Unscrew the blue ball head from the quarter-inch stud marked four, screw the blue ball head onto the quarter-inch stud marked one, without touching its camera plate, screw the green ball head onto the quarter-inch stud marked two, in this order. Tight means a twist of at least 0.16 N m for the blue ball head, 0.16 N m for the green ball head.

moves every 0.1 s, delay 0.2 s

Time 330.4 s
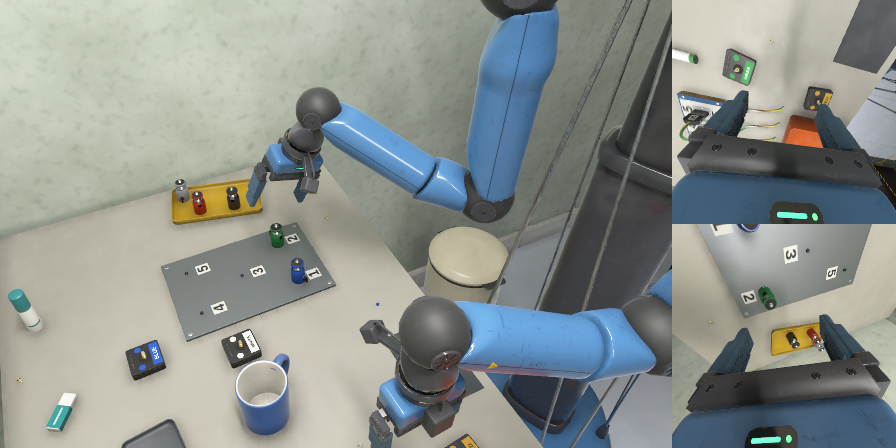C544 R472676454461591510417470453094e567654430 L528679335500600500587500549094e603644351

done
